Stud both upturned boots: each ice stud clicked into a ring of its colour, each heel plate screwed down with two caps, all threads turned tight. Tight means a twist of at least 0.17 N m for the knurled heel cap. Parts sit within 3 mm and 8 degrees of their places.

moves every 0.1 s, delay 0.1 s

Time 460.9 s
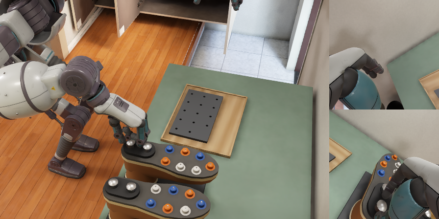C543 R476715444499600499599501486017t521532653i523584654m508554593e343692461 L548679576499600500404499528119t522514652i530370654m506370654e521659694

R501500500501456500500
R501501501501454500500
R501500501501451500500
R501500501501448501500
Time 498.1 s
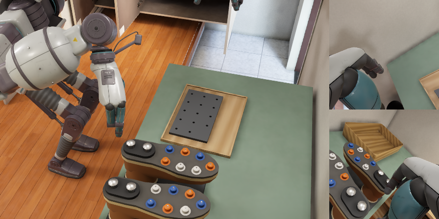C543 R464695447500600499519499402038t521518653i521598655m509554593e355686459 L548679576499600500404499528119t522514652i530370654m506370654e521659694

R467472508500484500500
R471476508500486500500
R479483506501489500500
R487490503501493500500
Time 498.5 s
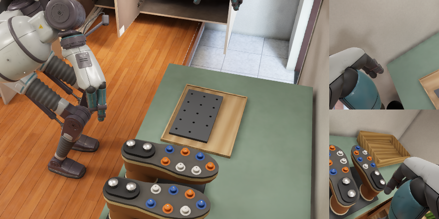C543 R452684450500600499539499408038t521518653i521598655m509554593e343688462 L548679576499600500404499528119t522514652i530370654m506370654e521659694

R494496501
hold
hold
hold
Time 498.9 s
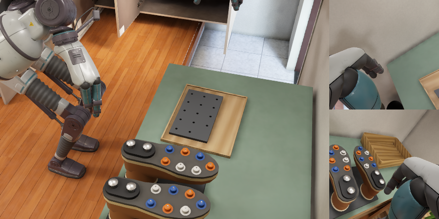C543 R451683451500600500541500409038t521518653i521598655m509554593e342688462 L548679576499600500404499528119t522514652i530370654m506370654e521659694

hold
hold
hold
hold
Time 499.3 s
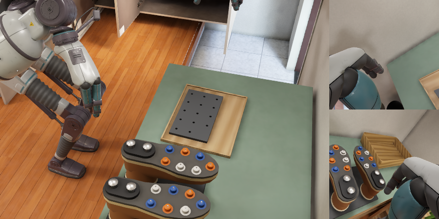C543 R451683451500600500541500409038t521518653i521598655m509554593e342688462 L548679576499600500404499528119t522514652i530370654m506370654e521659694

hold
hold
hold
hold
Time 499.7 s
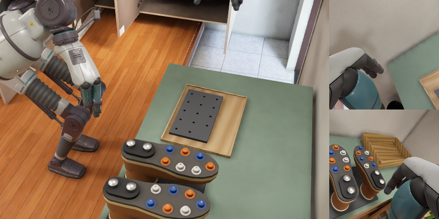C543 R451683451500600500541500409038t521518653i521598655m509554593e342688462 L548679576499600500404499528119t522514652i530370654m506370654e521659694

done
